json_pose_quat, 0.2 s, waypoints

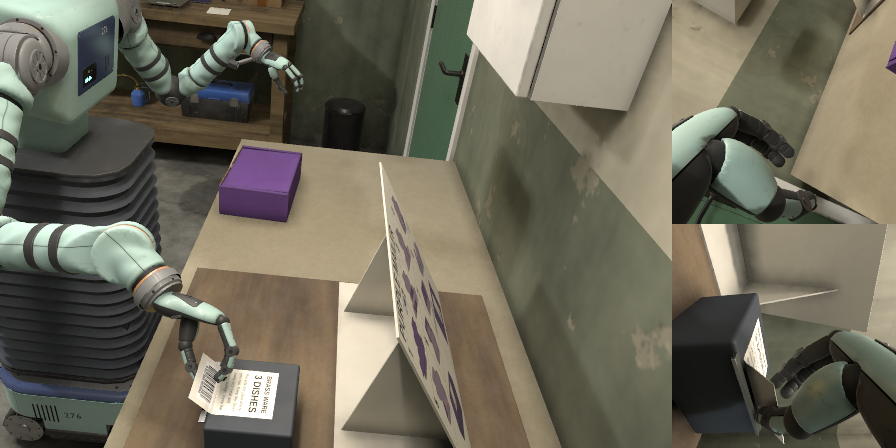R 505 -674 108, 25 -65 -72, 95 0 33, 19, tips 13 23 104, 18 54 105, 3 55 105. L 500 309 170, 49 -1 -87, -75 51 -42, 35, tips 13 -15 105, 17 -63 105, 4 -64 106. Base. Camera 632 -1162 657, 2 85 -53, 99 4 10
{"right": {"position": [0.505, -0.674, 0.108], "rotation": [0.350, 0.696, 0.614, -0.130], "gripper": 0.019, "thumb": [0.013, 0.023, 0.104], "index": [0.018, 0.054, 0.105], "middle": [0.003, 0.055, 0.105]}, "left": {"position": [0.500, 0.309, 0.170], "rotation": [0.215, -0.476, 0.843, -0.129], "gripper": 0.035, "thumb": [0.013, -0.015, 0.105], "index": [0.017, -0.063, 0.105], "middle": [0.004, -0.064, 0.106]}, "base": [0.000, 0.000, 0.000]}

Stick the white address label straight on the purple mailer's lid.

{"right": {"position": [0.508, -0.674, 0.108], "gripper": 0.007, "thumb": [0.013, 0.030, 0.104], "index": [0.018, 0.048, 0.105], "middle": [0.003, 0.048, 0.105]}, "left": {"thumb": [0.013, -0.015, 0.104]}}
